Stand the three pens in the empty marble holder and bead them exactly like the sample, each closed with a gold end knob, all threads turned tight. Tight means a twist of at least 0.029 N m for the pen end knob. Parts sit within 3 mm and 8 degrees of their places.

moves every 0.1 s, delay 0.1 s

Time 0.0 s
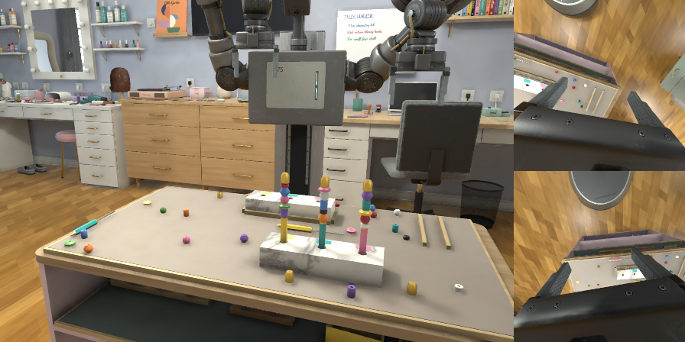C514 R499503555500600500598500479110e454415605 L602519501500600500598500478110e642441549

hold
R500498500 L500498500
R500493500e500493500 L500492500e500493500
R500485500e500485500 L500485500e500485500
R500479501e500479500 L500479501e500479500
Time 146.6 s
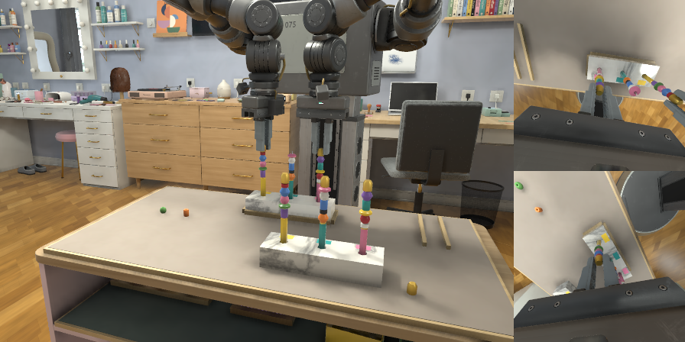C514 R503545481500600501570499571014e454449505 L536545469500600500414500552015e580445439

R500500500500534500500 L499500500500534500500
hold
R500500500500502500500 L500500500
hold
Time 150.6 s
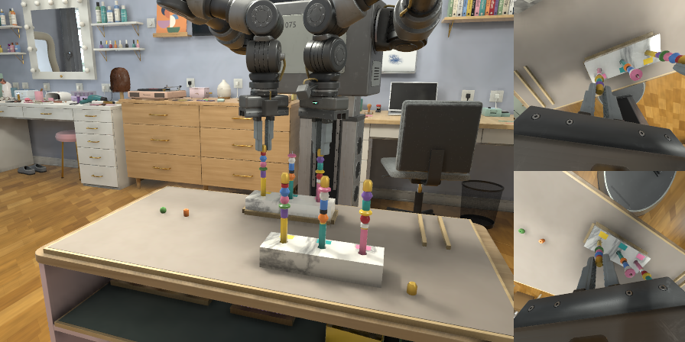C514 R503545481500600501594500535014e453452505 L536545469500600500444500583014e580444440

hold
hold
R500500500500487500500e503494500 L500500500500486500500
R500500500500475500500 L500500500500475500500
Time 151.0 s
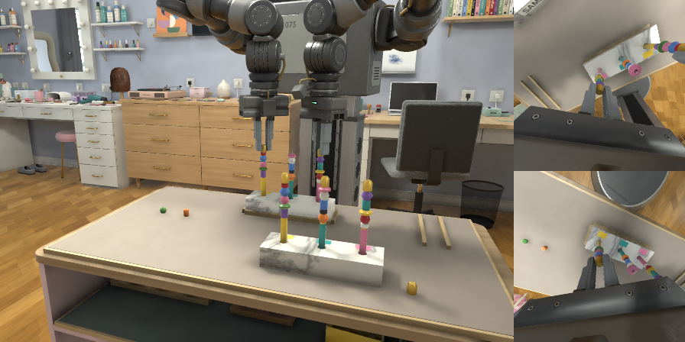C514 R503545481500600501596500527014e453453505 L536545469500600500451500587014e580444440

R500500500500479500500 L500500500500479500500
R500500500500489500512 L500500500500489500512
R500500501500496499500 L500500500500496500500
hold
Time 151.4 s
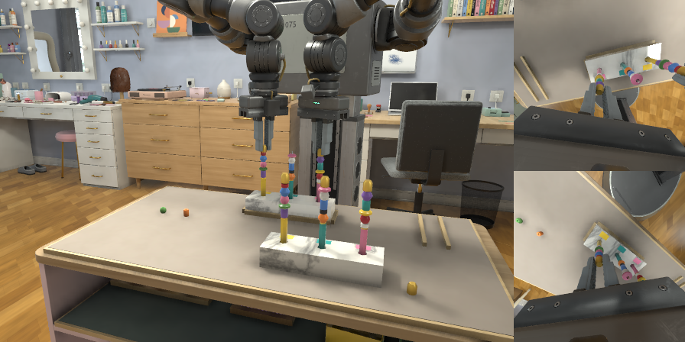C514 R503545480500600501586500551014e454451505 L536545469500600500430500571014e580444439

R501500500500500500500
hold
R500500500
hold
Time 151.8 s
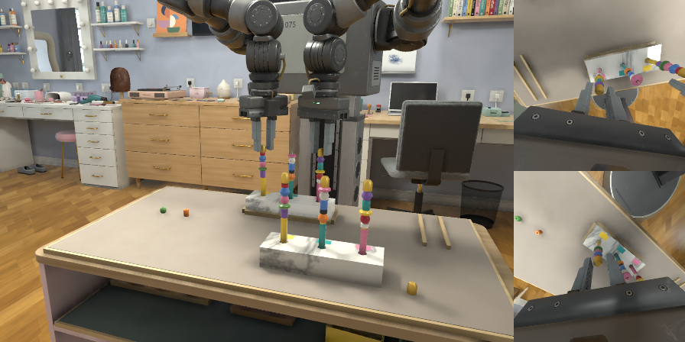C514 R503545481500600501585499552026e454451505 L536545469500600500429500570026e580444439

hold
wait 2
R500500500
R499500500500500500486
hold
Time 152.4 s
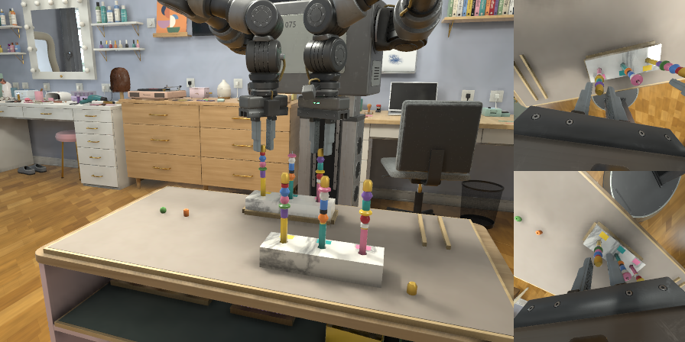C514 R503545481500600501585499552026e453451505 L536545469500600500429500570026e580444439

R499500500
hold
hold
hold
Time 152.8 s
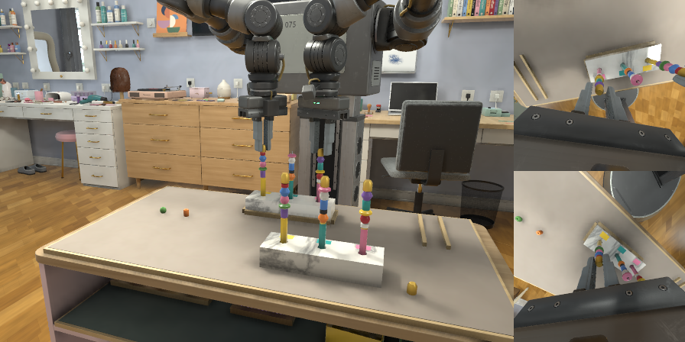C514 R503545481500600501585499552014e453451505 L536545469500600500429500570026e580444439

hold
R502500500
R503500501
hold
R501500501500500500512
hold
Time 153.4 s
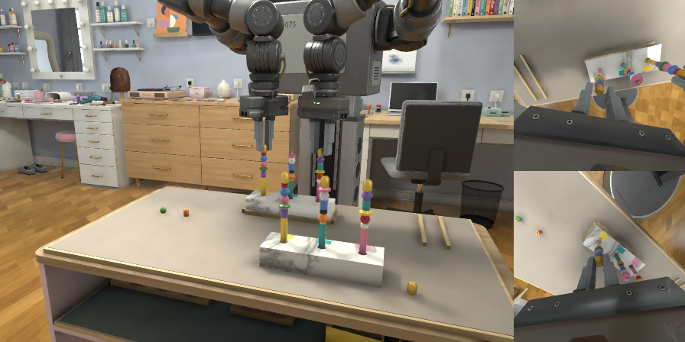C514 R503545481500600501585499552014e454451505 L536545469500600500429500570026e580444439

hold
hold
hold
hold
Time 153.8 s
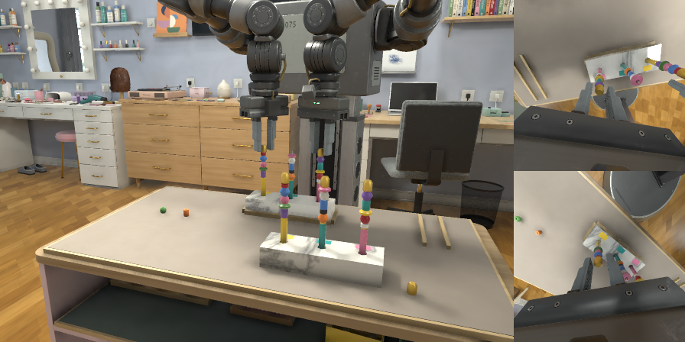C514 R504545481500600501585499552026e454451505 L536545469500600500429500570026e580444439

R500491500 L500487500
R497483502 L503473498500499500500
R487479508 L515465490500493500500
R477481515 L529467480500486500500e546474502
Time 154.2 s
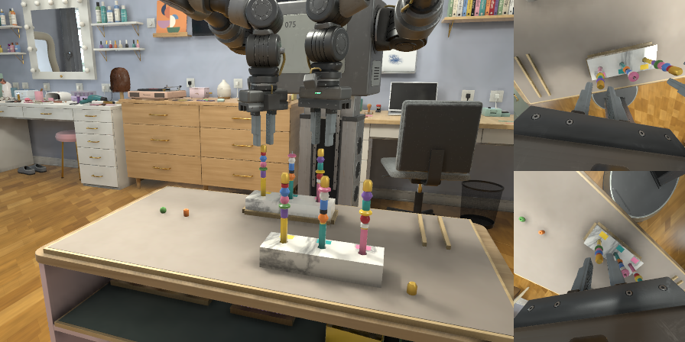C514 R502540481500600501585499552026e453448505 L538537468500600500428500569026e582440440

R470487519 L539482470500479500500e555487499
R467493520 L544500462500472500500e559506495
R466497520 L540514456501467500500e552517495
R466499520 L532519450501464500500
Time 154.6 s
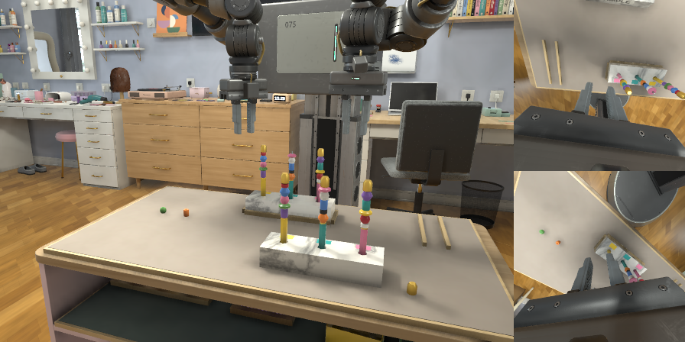C514 R489535490500600501585499552026e441444513 L554532454499600500408499540026e605435439

R466500521e470497524 L520522447500462499500
R465501522e470496526 L511524444499459499500
R466501521 L503524443499458500500
R467501520 L499525442499458500500
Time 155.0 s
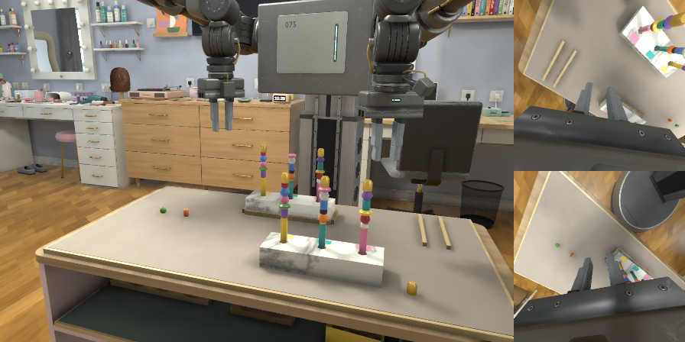C514 R475535499500600501585499552026e427442524 L562542431500600501401500483026e617444437

R473501517 L497526441499459500500
R480501512 L496526442499461500500
R489500507 L496528443499463500500
L496531445499466500500
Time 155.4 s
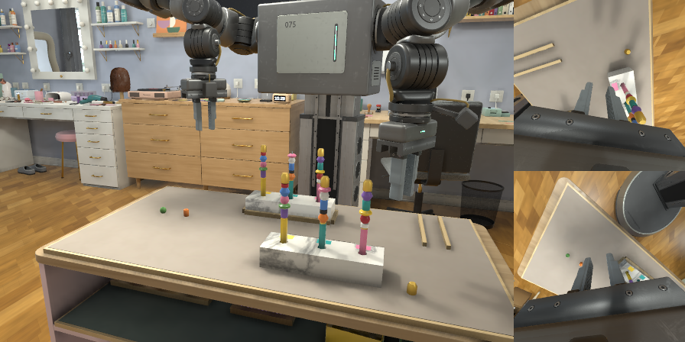C514 R464536505500600501585499552026e418443534 L561553406499600501428500430026e611455434

L496538452499471500500
L496544461499477500500
L496542476499486500500
L497534491499494500500
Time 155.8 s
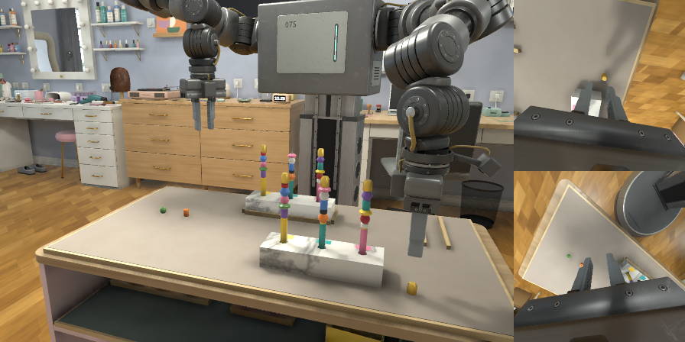C514 R464536505500600501585499552026e417443535 L561569387500600501461501408026e595471433

L497519498
hold
hold
hold
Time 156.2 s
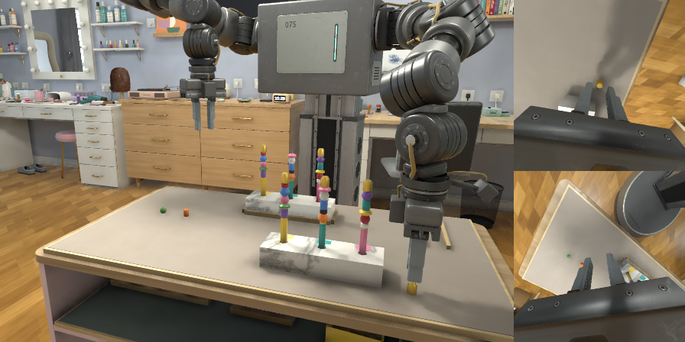C514 R464536505500600501585499552026e417443535 L560576386500600500464500407026e589479435

hold
hold
L499511500
L499520500
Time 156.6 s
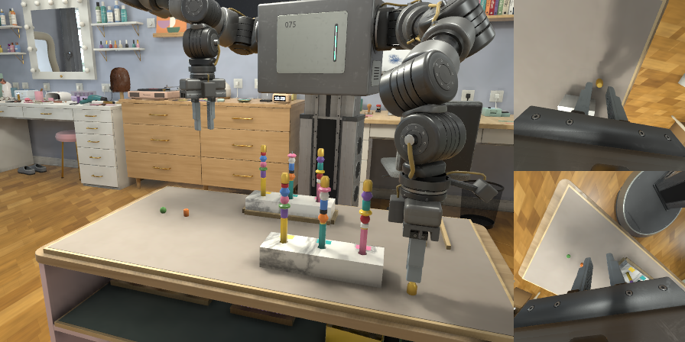C514 R464536505500600501585499552026e417443535 L560576386499600500463500407026e589479435

L500519500
L500511499
L500505500
L500502501500500500485
